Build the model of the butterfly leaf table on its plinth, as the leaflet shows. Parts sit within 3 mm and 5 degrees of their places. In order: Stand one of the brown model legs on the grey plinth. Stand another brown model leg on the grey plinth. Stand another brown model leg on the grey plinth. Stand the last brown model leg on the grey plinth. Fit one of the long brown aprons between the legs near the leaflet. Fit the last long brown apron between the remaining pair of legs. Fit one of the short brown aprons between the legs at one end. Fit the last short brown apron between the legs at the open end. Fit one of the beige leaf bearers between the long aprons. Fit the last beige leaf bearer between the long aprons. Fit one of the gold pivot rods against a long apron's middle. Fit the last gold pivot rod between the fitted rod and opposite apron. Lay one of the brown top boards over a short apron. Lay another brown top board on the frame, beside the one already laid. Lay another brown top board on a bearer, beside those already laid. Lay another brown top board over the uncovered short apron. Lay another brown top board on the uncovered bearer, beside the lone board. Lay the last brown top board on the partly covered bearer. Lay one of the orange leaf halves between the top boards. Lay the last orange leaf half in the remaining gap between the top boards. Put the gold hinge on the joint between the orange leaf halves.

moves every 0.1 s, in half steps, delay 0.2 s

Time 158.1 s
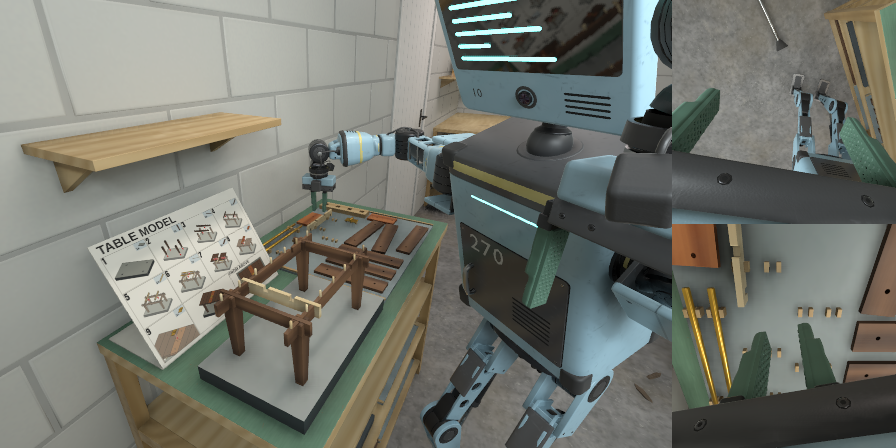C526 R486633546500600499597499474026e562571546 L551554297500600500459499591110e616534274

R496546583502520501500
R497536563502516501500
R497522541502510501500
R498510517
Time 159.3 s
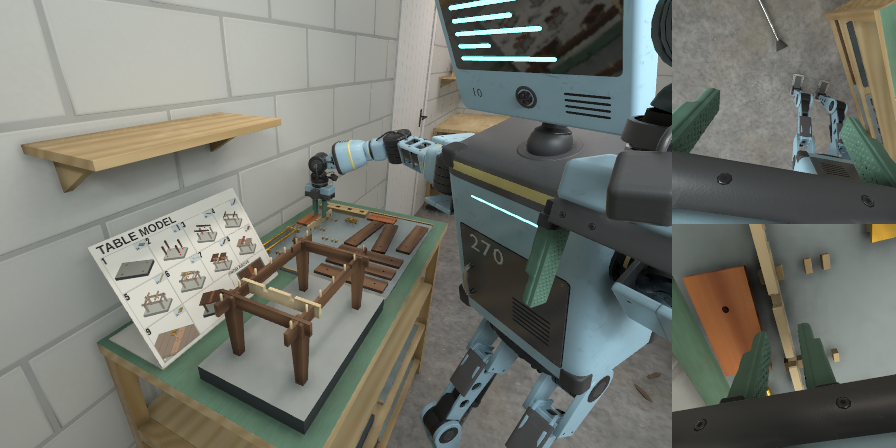C526 R485650571500600500589500454026e554572544 L551554297499600500459499591110e616534274

hold
hold
R503500499500500500474
hold
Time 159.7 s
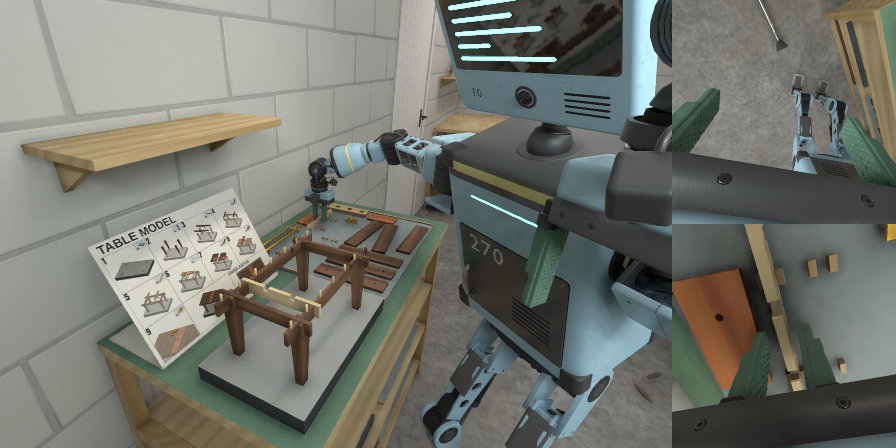C526 R485655571499600499589500454026e552573544 L551554297499600500459499591110e616534274

R500500500
hold
hold
hold
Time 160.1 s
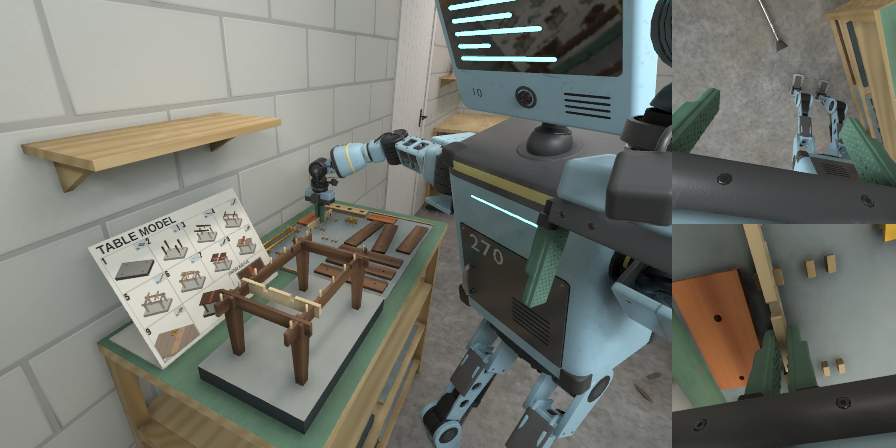C526 R485655571499600499589500454007e552573544 L551554297499600500459499591110e616534274

R500480500
R499460497
R501446480500494500500
R501440458500486500500e534498508
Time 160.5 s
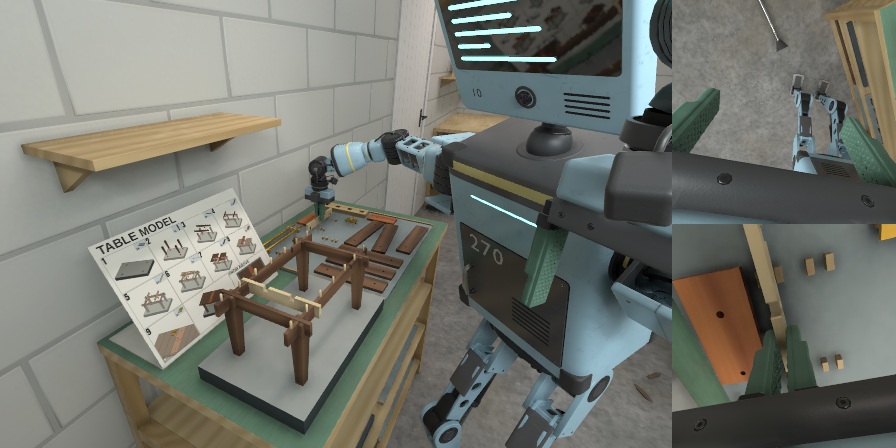C526 R485650571499600499589500454007e554572544 L551554297499600500459499591110e616534274

R502446434500478500500e537498508
R504454412498474499500e530498507
R504458401498470499500e522498505
R503460398498468499500
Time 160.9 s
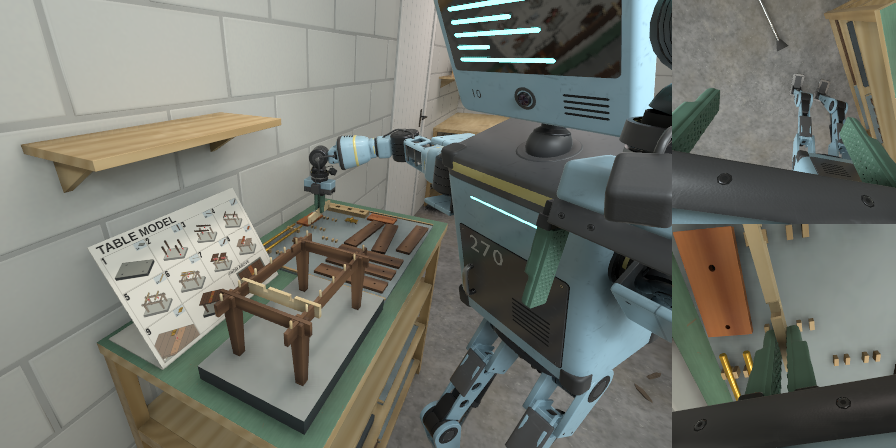C526 R486640560499600500594501465007e559571546 L551554297500600500459499591110e616534274

R505462399501468498500
R505460399498470499500
R505458399498470499500
R505460399498468499500e486504497
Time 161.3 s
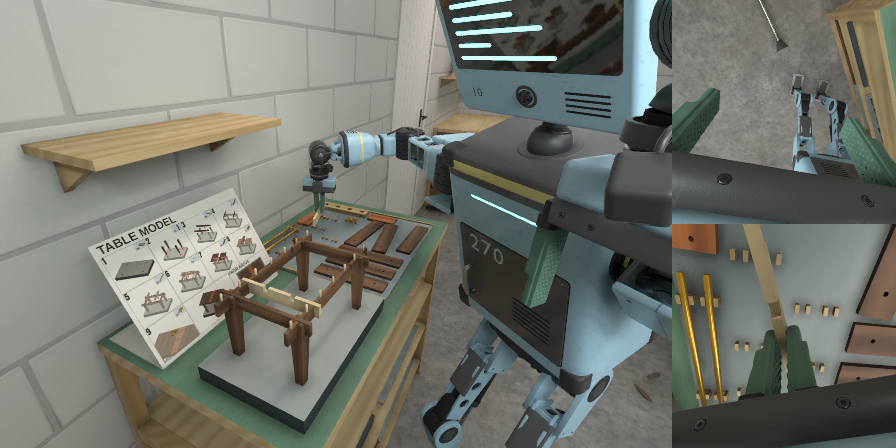C526 R487631539499600500599501488007e563570547 L551554297500600500459499591110e616534274

R505460399498468499500e471506494
R505460399498468499500e463502492
R503458398498468499500e458496490 Le500500500
R505462399499470497500e450500488
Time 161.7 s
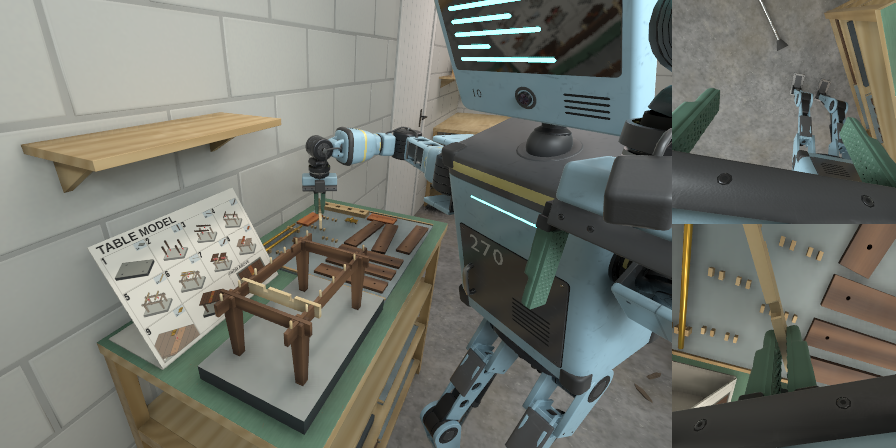C526 R488621517499600499599501511007e560571546 L551554297499600500459499591110e616534274

R504460401500470500500
R503454403499468502500
R507466403499466497500
R504466405498466499500
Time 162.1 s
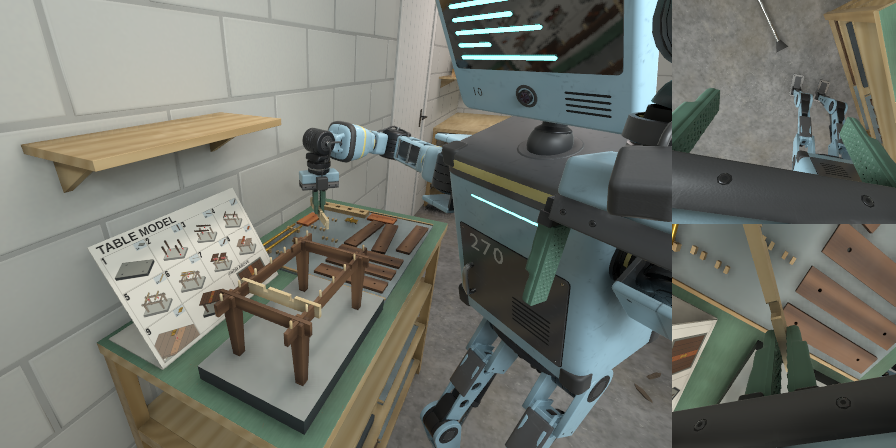C526 R488613495499600500594501534007e550570543 L551554297499600500459499591110e616533274

R503470411500464500500
R504474419500464500500
R504478412498468499500
R503478403498474499500
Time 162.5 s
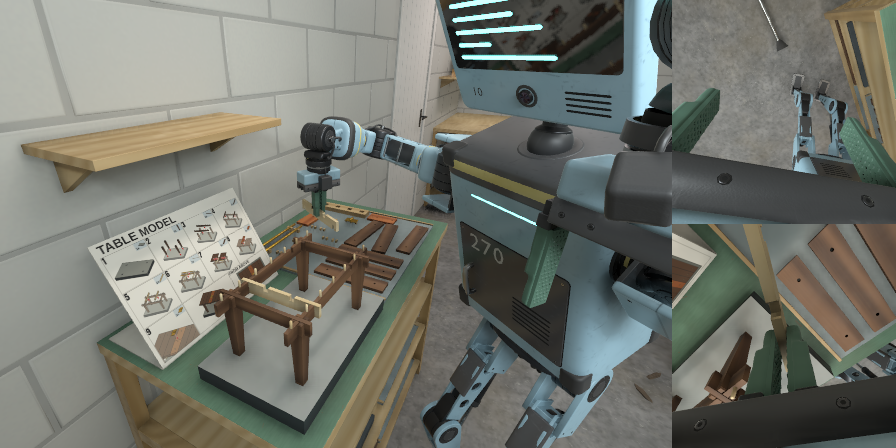C526 R490605473500600500580500560007e532567535 L551554297499600500459500591110e616534274

R504480396500476500500
R504484392500476500500
R506490393500472500500
R505494394500470500500
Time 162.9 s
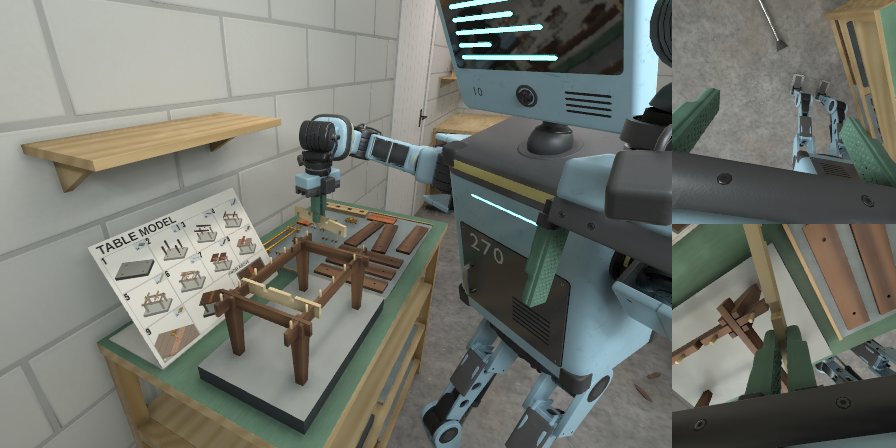C526 R490601451500600500567500575007e515565521 L551554297499600500459500591110e616534274

R503500407497472501500e448490426
R503510425497476501500e463492441
R503526454500484500500e478504464
R502534479e491512486
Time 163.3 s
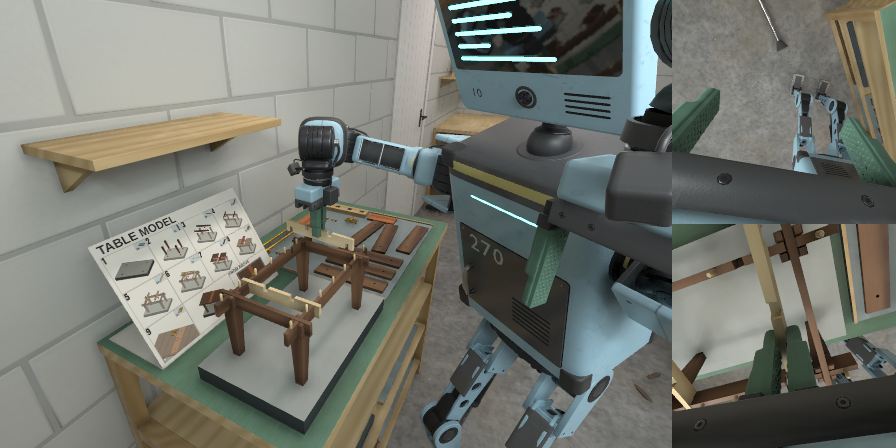C526 R491601432500600500551500586007e505563508 L551555297500600500459500591110e616534274

R501528494498500499500e498510499
hold
hold
hold
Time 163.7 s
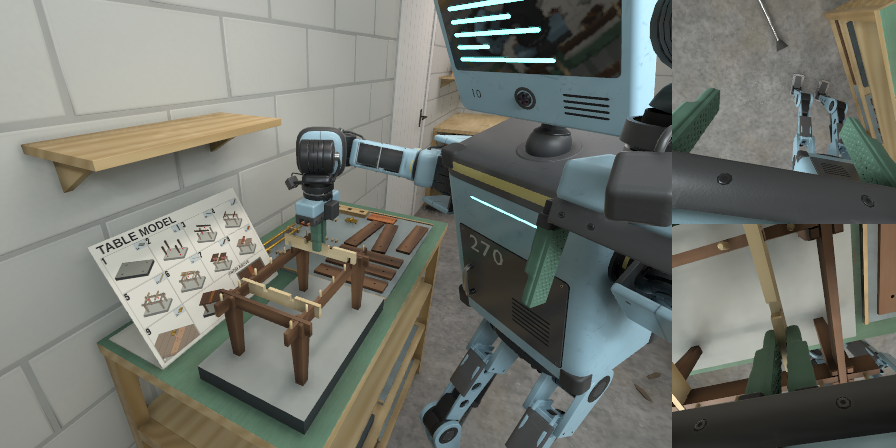C526 R492606428501600499547500588007e502565503 L551554297500600500459500591110e616534274

R500500500
R500504500500498500500
R500506500502496501500
R500508500
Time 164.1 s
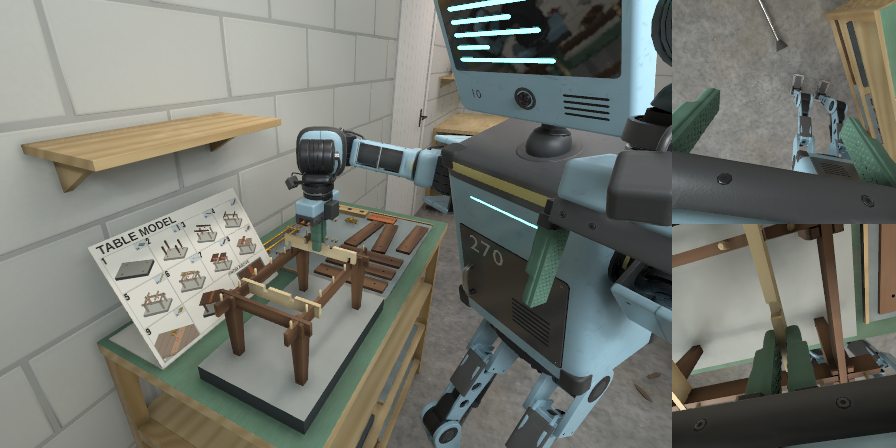C526 R492606428501600499547500588007e502565503 L551554297499600500459499591110e616534274

R500510500
R500512500
R500512500
R500512500
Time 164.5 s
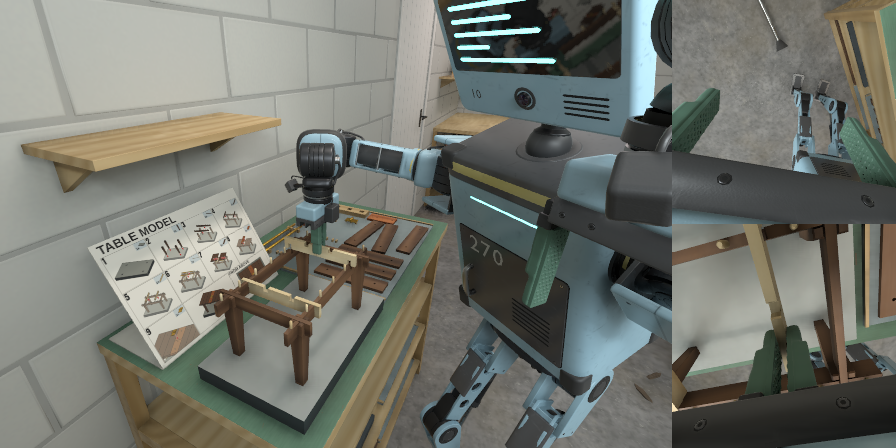C526 R492608428500600500546500589007e502566503 L551554297499600500459499591110e616534274

R500512500
R500512500
R500510500
R500510500
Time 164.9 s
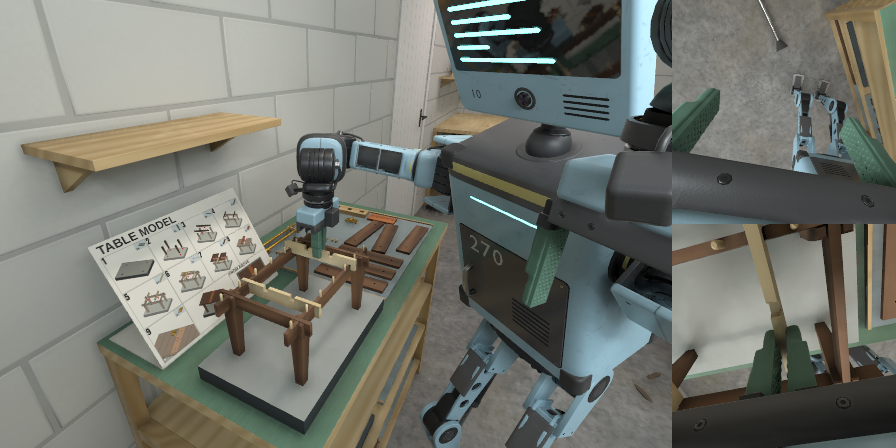C526 R492611428500600500546500589007e502566503 L551554297499600500459499591110e616534274

R500512500
R500512500
R500510500
R500510500
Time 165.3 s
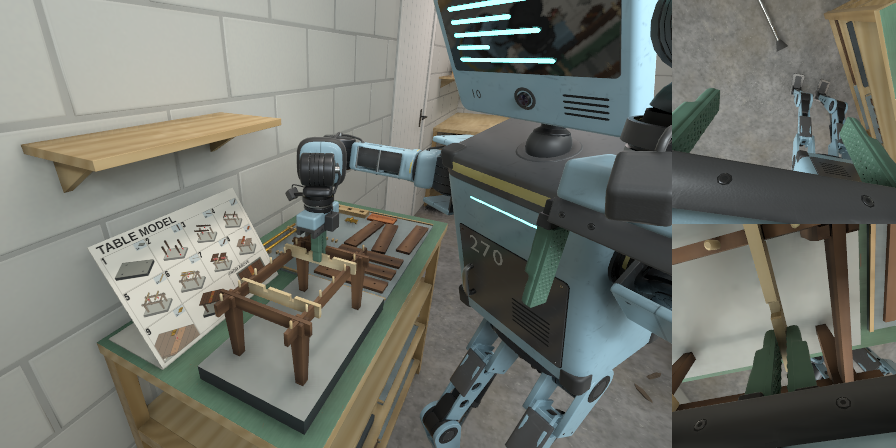C526 R492613427500600500546500589007e502568503 L551554297499600500459499591110e616534274

R500508500
hold
hold
R500502500500500500519
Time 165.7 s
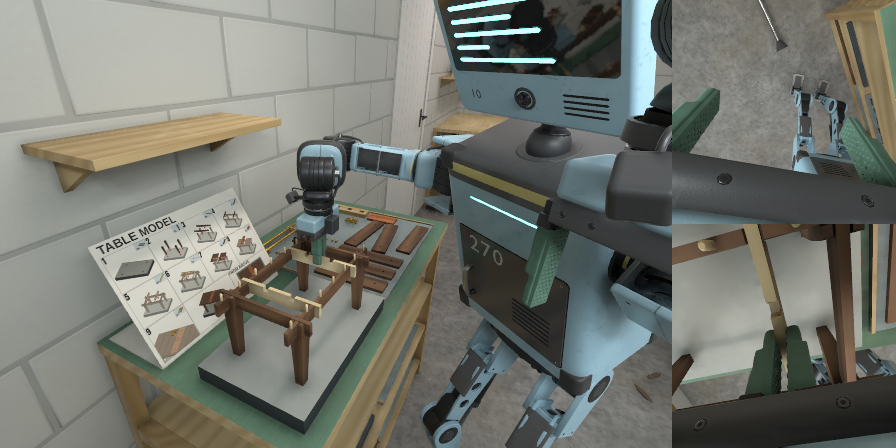C526 R492615427500600500546500589007e502568503 L551554297499600500459499591110e616534274

hold
hold
hold
R500498500
R500478500
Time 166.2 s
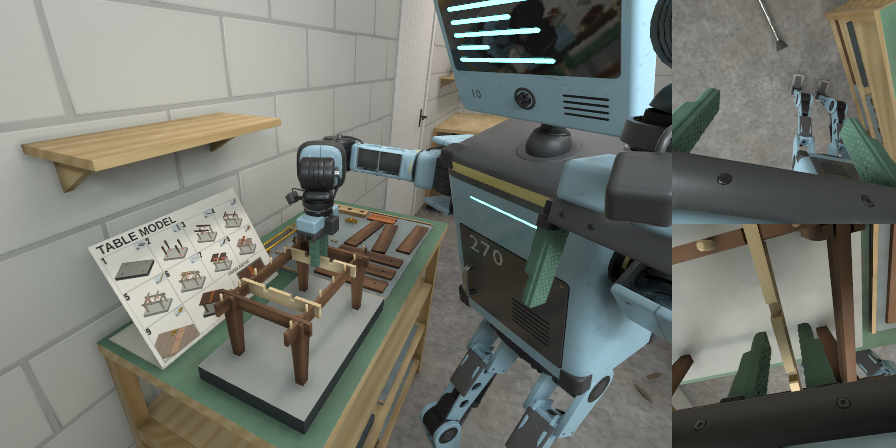C526 R492615428500600500546500589026e502568503 L551554297499600500459499591110e616534274

R499454502
R504442518502494501500
R511446539502486501500
R517466567504476502500
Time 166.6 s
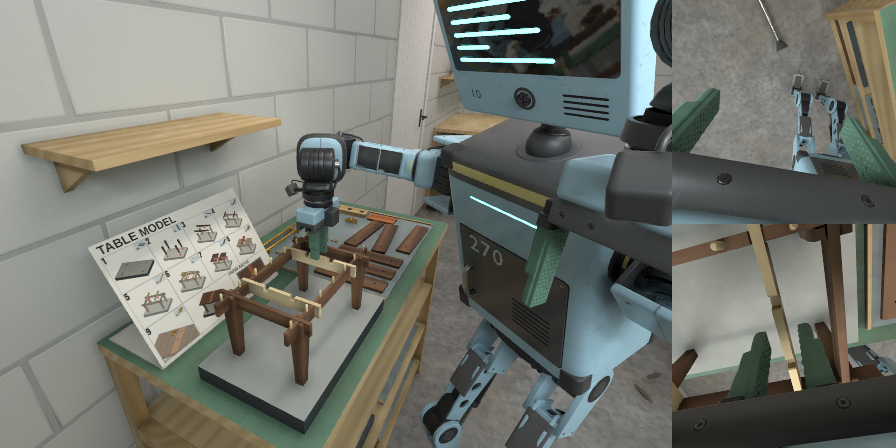C526 R492609428500600500545500589026e502567503 L551554297499600500459499591110e616534274

R519488591506468501496
R514506604506464501500
R509514606506464501500
R498520605506466501500
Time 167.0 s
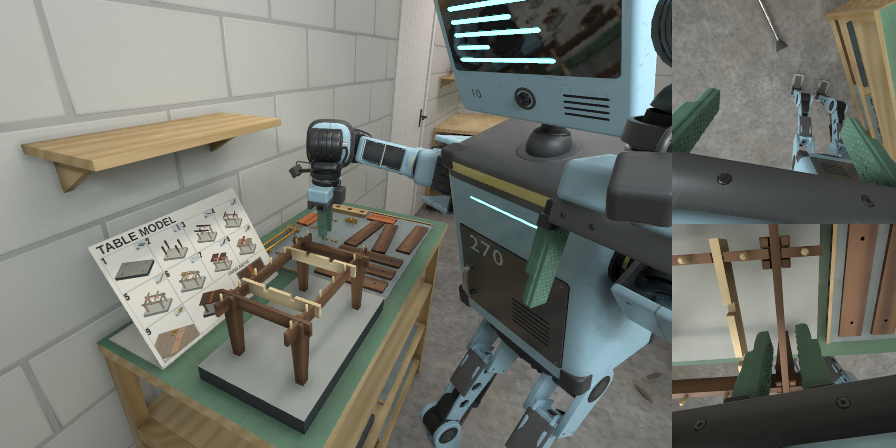C526 R495603447498600503524497597022e513566518 L551554297499600500459499591110e616534274

R487526604506470501500
R481528589506468501500
R479526572505464503500
R472530564505464503500
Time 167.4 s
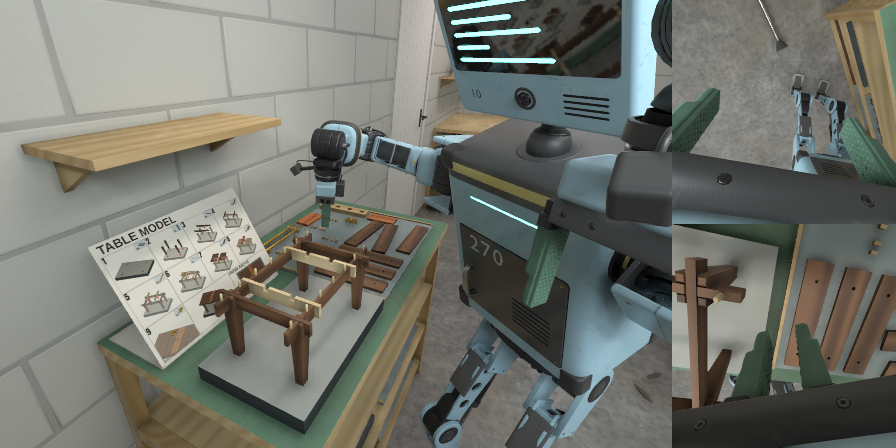C526 R493608469496600507499493600022e529569533 L551554297499600500459499591110e616534274

R464534567506464501500
R455540571506464501500
R447546576505464503500
R443550576505464503500
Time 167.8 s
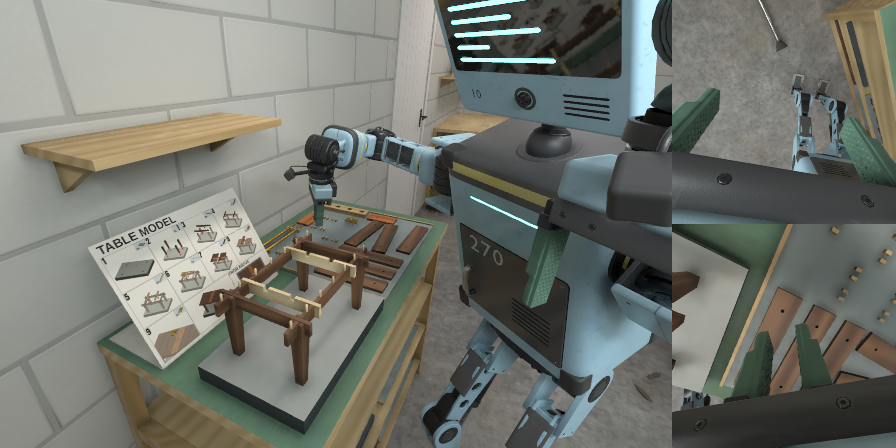C526 R487614481493599509476489596022e536569537 L551554297499600500459499591110e616534274

R441550575505466503500
R441550575505466503500
R441550575505466503500
R441550575505466503500
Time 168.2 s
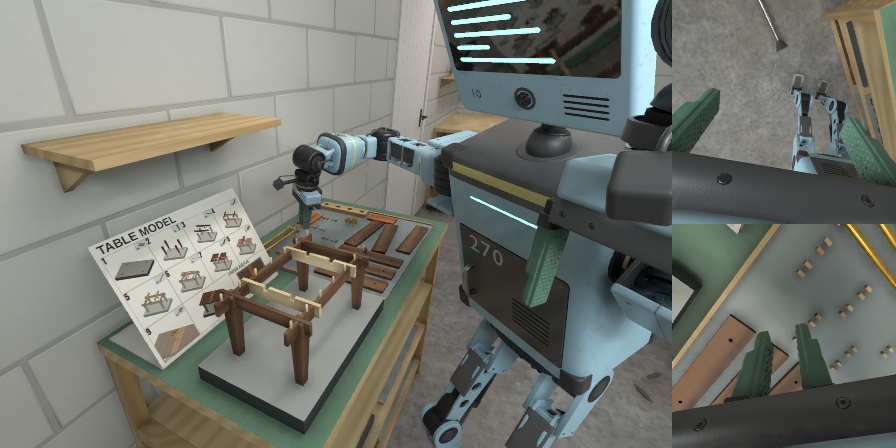C526 R475625498489599511452485586022e541570540 L551554297499600500459499591110e616534274

R441552575504466505500
R441550575504466505500
R439550575505466503500
R440550573505466503500
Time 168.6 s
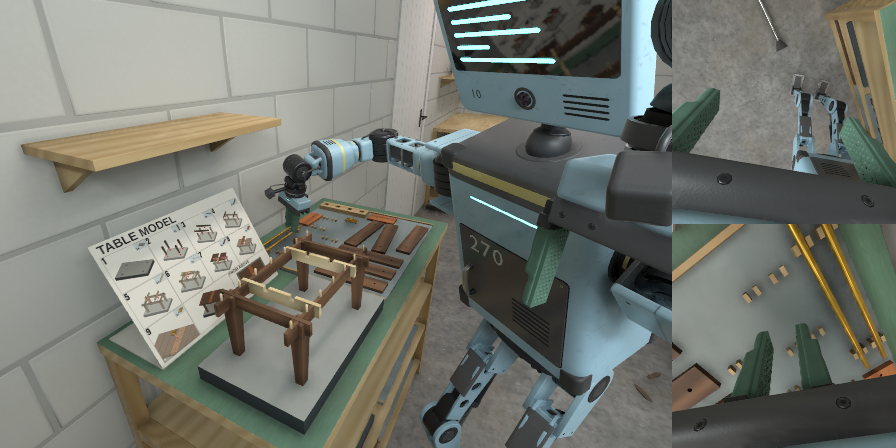C526 R461637517484598511430481569022e540571539 L551554297499600500459499591110e616534274

R441550571505466503500
R450540558504472502500
R463530542503480504500
R479516523501488503500e484500492
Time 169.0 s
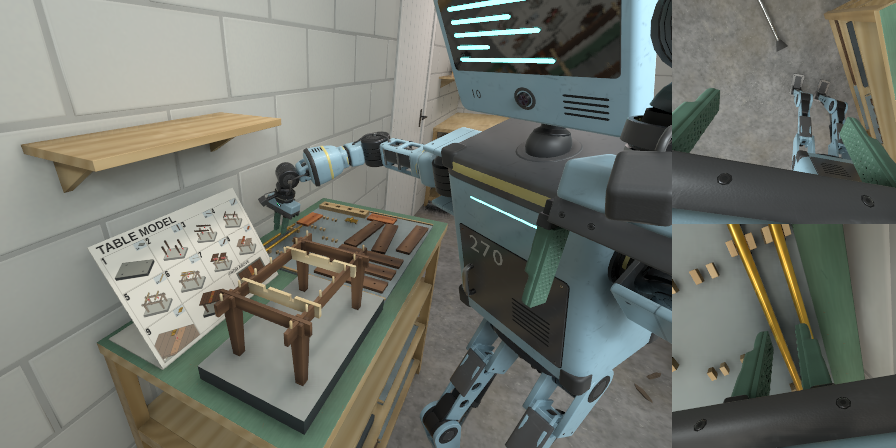C526 R450647531481598511417478551022e535573536 L551554297499600500459499591110e616534274

R492506507
hold
hold
R500512500
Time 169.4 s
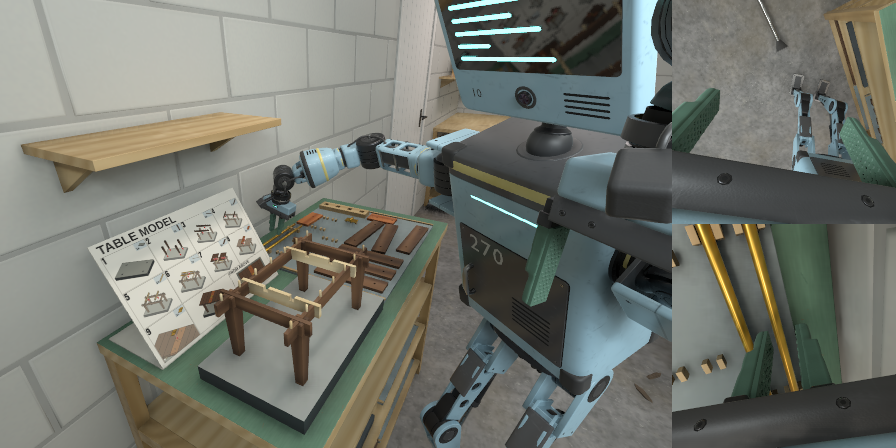C526 R446650535480597510413477544022e531574534 L551554297499600500459499591110e616534274

R500524500
R500528500
R500524500
R500514500
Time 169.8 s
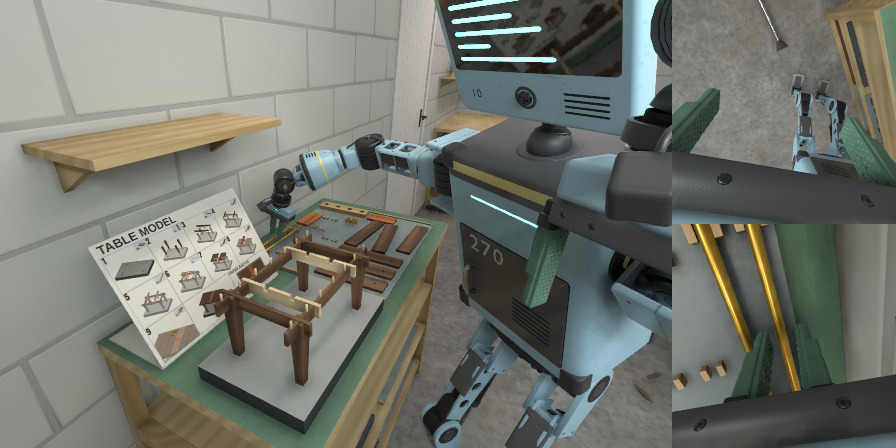C526 R446654535480597510414477545022e530575533 L551554297499600500459499591110e616534274

hold
hold
R500500500500500500478
hold
hold
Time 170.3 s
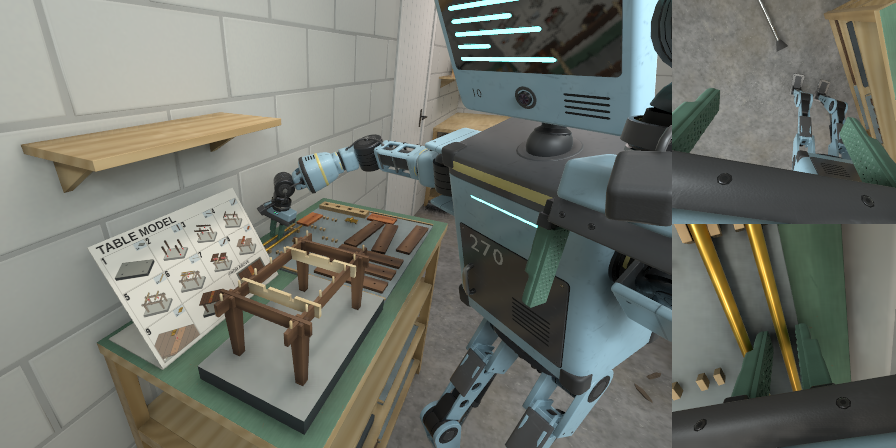C526 R446656536480597510413477545021e529575533 L551554297499600500459499591110e616534274

hold
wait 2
R500480500
R502458496
R515436483
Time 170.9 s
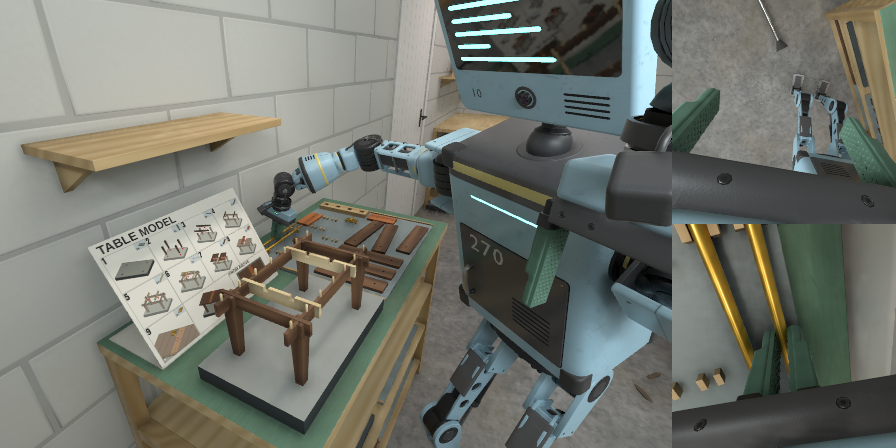C526 R446656536480597510413477545009e529575533 L551554297499600500459499591110e616534274

R533424467
R547424452
R557430442
R561436437
